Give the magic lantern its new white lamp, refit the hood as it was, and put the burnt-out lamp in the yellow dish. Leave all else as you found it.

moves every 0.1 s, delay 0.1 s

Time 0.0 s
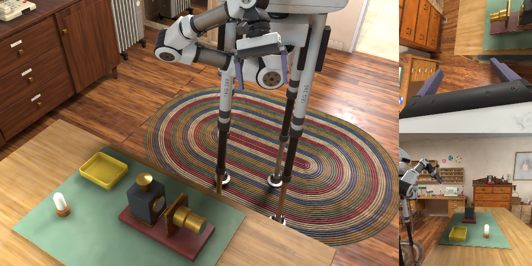C542 R541645457511574433408533522110e473657533

hold
B504498495
B512494481
B524489464
B533485449
B539482441
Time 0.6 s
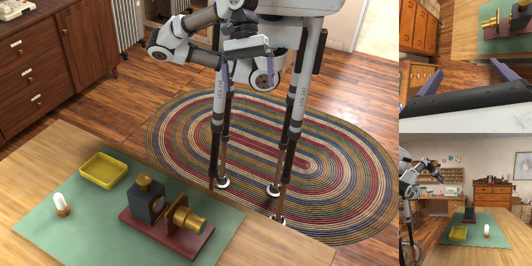C542 R523645452505574433411533530110e463657534

B540481439
B536482444
B528486455
B518491471
hold
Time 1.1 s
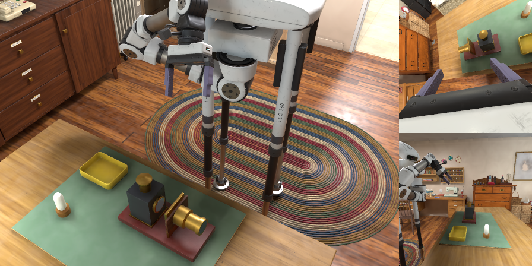C542 R486645447492574433418534546110e443657539

hold
hold
hold
hold
hold
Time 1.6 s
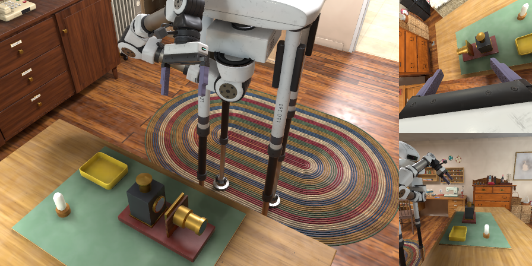C542 R487645448492574433418533546110e443657539

hold
R498504497502500500500
R495510493503500501500
R490517487506500501500
R486523483509499502500
R483529478511499502500
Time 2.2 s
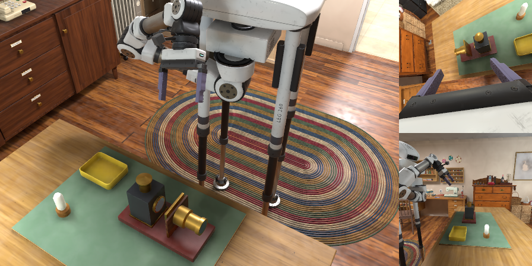C542 R484650443491578438417529548110e442657536

R481534475512500502500
R479536474513500503500
R479535474513499503500
R479534474513499503500
R479534474513499503500
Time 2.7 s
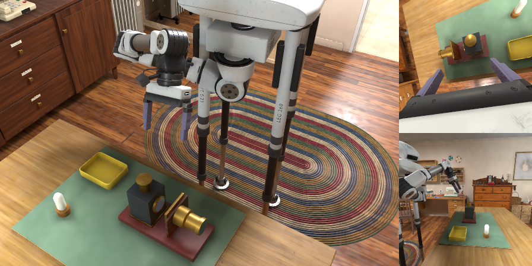C542 R473669429488590458416513552110e440655524

R482531477512500502500
R485526481510500502500e498501475
R489518486506500502500
R493511491504500501500
R496505496
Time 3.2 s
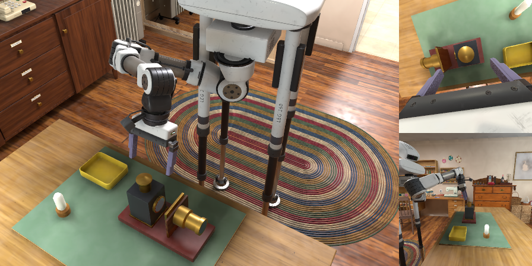C542 R465683419486596475415501553110e439655512

hold
hold
hold
R499505499
R498511498500500500496
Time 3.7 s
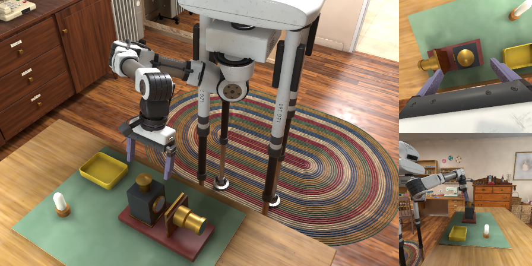C542 R464684418485596476415500553110e439655512

R496520497
R495527495500500500488
R495530494
R495529494500500500496
R496522495
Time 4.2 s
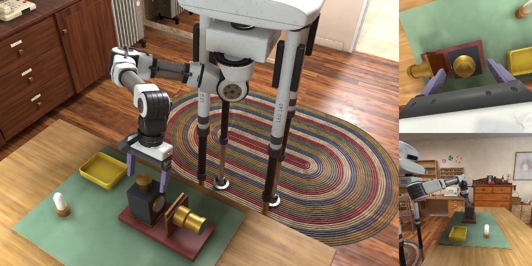C542 R461698416485596477415500553094e438662511

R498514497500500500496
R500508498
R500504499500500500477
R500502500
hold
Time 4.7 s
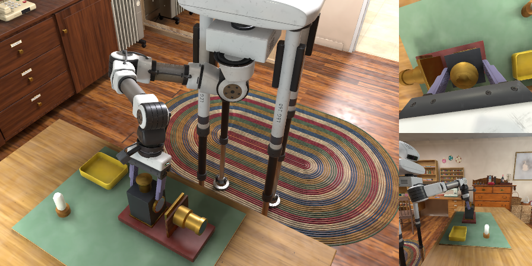C542 R461703415485596477415500553074e437664511

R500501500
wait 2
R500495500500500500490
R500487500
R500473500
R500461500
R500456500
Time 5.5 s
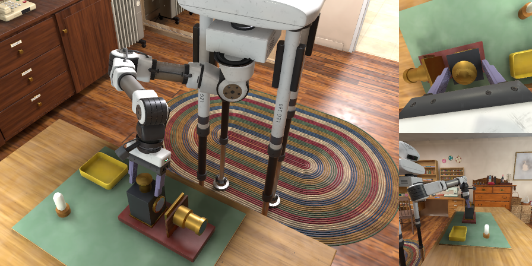C542 R461694415485596477415500553074e438659510

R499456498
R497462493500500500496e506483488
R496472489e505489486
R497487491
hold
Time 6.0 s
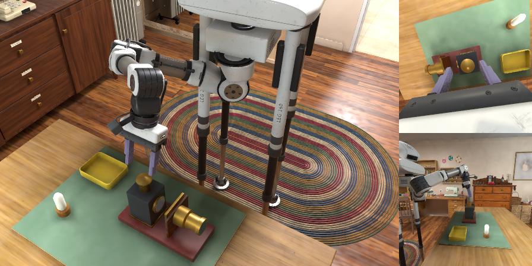C542 R460676412486596477415500553064e441651506

hold
hold
R500499500500500500540
R500498500500500500540
R500498500500500500530
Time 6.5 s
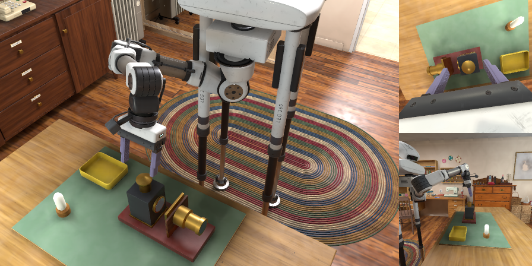C542 R460675411486596477415500553095e441650505

hold
hold
hold
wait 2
R502504504
R504510508
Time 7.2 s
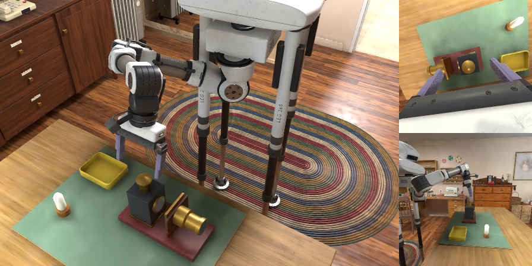C542 R460675411486596477415500553110e441651506

R507518514
R509526517500500500493
R505534511
R500538502500500500486
R497538495
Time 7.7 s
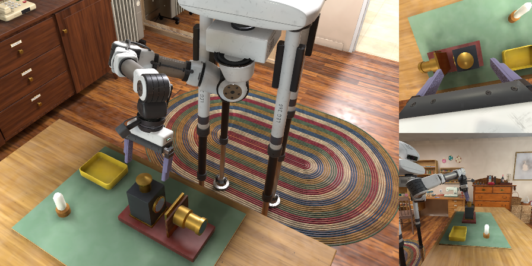C542 R463686417485596476415500553107e439656512

R496534493
R497525494
R498516496500500500494
R499508498
R499504499500500500475
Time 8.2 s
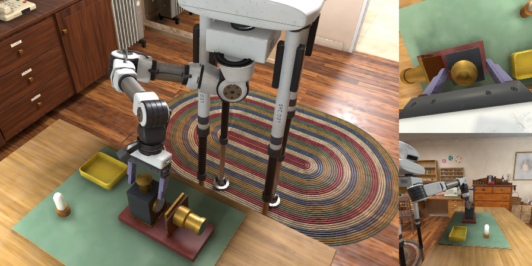C542 R461702415485596477415500553090e437663511

hold
R500502500
hold
hold
R500495500
R500487500
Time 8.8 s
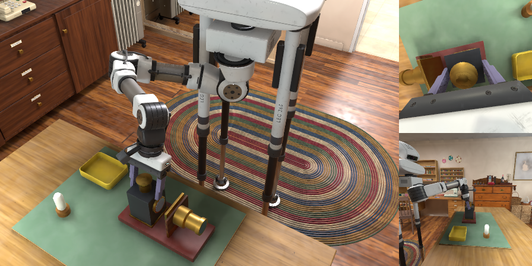C542 R461702414485596477415500553074e437663511

R500473500
R500461500
R500455500e505481494
R500454498
R497461493
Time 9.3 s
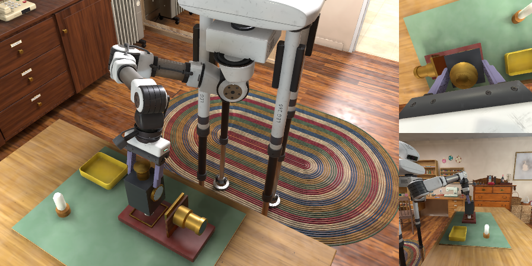C542 R461685414486596477415500553074e440654509

R494470484
R490485471
R486498459
R485513455
R486525458
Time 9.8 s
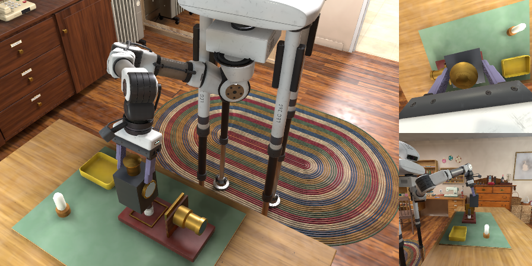C542 R456675400486596477415500553074e443650494

R488536465
R491543473
R494543481
R496539487
R497533492
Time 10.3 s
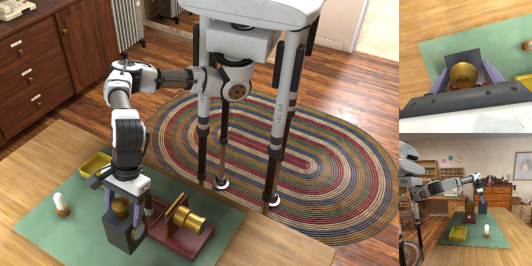C542 R451696384486596477415500553074e443660485

R499528496
R500522499
R500516501e497513502
R500508501e498509502
Re500502499
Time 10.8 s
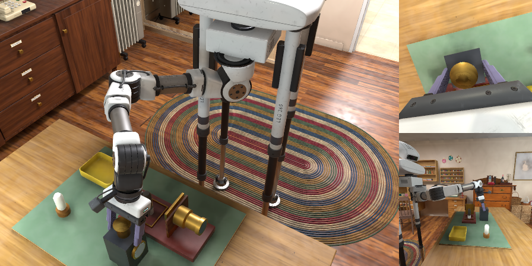C542 R450709383486596477415500553074e441666484

hold
hold
R500501500500500500520
R500502500
hold
hold
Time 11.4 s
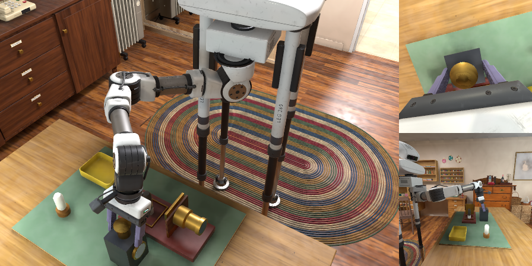C542 R450709383486596477415500553089e441667484

hold
hold
hold
R501494501
R502487503
R503476506
